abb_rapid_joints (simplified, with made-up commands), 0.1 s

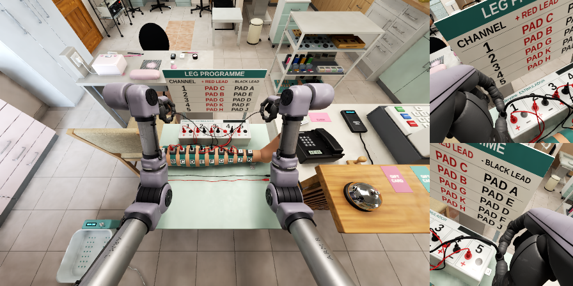R joints 46 0 93 15 -106 12, 631 -208 1099, -9 28 -95, 100 5 -8, 0, tips 15 36 108, 22 56 110, 5 45 64, -12 43 57, -28 40 52. L joints 46 -5 95 11 -109 12, 619 182 1106, -11 -28 -96, -99 6 10, 0, tips 15 -35 108, 22 -56 109, 5 -44 64, -12 -42 57, -28 -39 52. Torso joints 802. Base. Head 0 60. Camera 227 0 1579, 50 0 -87, 0 -100 0
T_ROB_R: MoveAbsJ [45.9,-0.1,93.2,15.4,-105.8,12.0], v10, fine, tool0;
T_ROB_R: g_MoveTo 0.0;
T_ROB_R: Set_thumb [14.8,35.6,108.0];
T_ROB_R: Set_index [21.7,56.5,109.8];
T_ROB_R: Set_middle [5.0,44.7,64.2];
T_ROB_R: Set_ring [-11.7,42.7,57.3];
T_ROB_R: Set_little [-27.6,39.7,51.6];
T_ROB_L: MoveAbsJ [45.7,-4.6,95.4,10.8,-108.7,11.8], v10, fine, tool0;
T_ROB_L: g_MoveTo 0.0;
T_ROB_L: Set_thumb [14.8,-35.2,108.1];
T_ROB_L: Set_index [21.7,-56.2,109.1];
T_ROB_L: Set_middle [5.0,-44.1,64.1];
T_ROB_L: Set_ring [-11.7,-41.9,57.3];
T_ROB_L: Set_little [-27.6,-39.5,51.8];
Set_torso [802.2];
Set_base [0.0,0.0,0.0];
Set_head [0.1,60.0];

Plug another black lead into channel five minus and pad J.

T_ROB_R: MoveAbsJ [46.6,3.2,86.8,27.2,-101.7,10.4], v500, fine, tool0;
T_ROB_R: Set_thumb [17.3,49.6,101.0];
T_ROB_R: Set_index [20.7,42.5,100.8];
T_ROB_R: Set_middle [5.0,44.7,63.9];
T_ROB_R: Set_ring [-11.7,42.7,56.1];
T_ROB_R: Set_little [-27.7,39.9,50.7];
T_ROB_L: MoveAbsJ [45.9,-5.7,92.3,18.6,-108.0,12.2], v400, fine, tool0;
T_ROB_L: Set_thumb [16.8,-46.2,103.7];
T_ROB_L: Set_index [20.7,-45.2,101.6];
T_ROB_L: Set_middle [5.0,-45.2,63.0];
T_ROB_L: Set_ring [-11.7,-43.1,56.2];
T_ROB_L: Set_little [-27.6,-40.5,50.9];
Set_base [-0.1,0.0,0.0];
Set_head [0.3,60.1];
